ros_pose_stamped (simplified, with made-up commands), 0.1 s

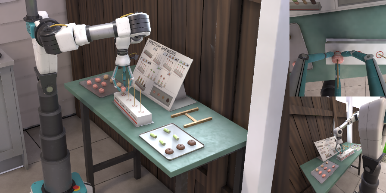R 407 -46 92, 0 -1 -100, -45 -89 1, 26, tips 0 -19 199, 16 9 199, -17 10 199. Base. Camera -357 -2137 1156, 35 82 -45, 92 -40 -1
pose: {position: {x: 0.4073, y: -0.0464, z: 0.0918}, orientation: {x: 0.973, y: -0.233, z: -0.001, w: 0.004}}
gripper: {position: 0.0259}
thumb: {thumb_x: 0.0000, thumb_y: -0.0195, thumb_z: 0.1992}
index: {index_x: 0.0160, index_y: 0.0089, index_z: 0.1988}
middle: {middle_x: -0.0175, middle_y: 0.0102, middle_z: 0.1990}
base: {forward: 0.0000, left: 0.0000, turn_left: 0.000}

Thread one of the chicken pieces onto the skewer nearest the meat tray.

pose: {position: {x: 0.4078, y: -0.0470, z: 0.0707}, orientation: {x: 0.972, y: -0.233, z: 0.002, w: 0.002}}
gripper: {position: 0.0109}
thumb: {thumb_x: 0.0000, thumb_y: -0.0140, thumb_z: 0.1978}
index: {index_x: 0.0094, index_y: 0.0053, index_z: 0.1965}
middle: {middle_x: -0.0104, middle_y: 0.0053, middle_z: 0.1972}
base: {forward: 0.0000, left: -0.0001, turn_left: 0.000}
